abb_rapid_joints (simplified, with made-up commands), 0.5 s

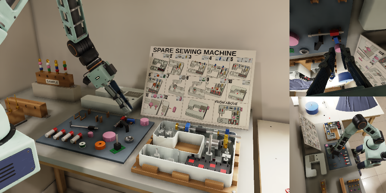R joints -5 40 19 113 -69 51 -40, 518 13 77, 25 -51 -82, 89 45 0, 17. Torso joints 360. Base. Camera -104 -544 449, 74 56 -37, 60 -80 -2
MoveAbsJ [-5.2,39.6,18.8,113.4,-69.4,50.9,-40.1], v10, fine, tool0;
g_MoveTo 16.9;
Set_torso [359.5];
Set_base [0.0,0.0,0.0];

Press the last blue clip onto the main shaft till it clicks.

MoveAbsJ [-6.6,43.7,17.1,112.9,-72.7,49.2,-36.4], v80, fine, tool0;
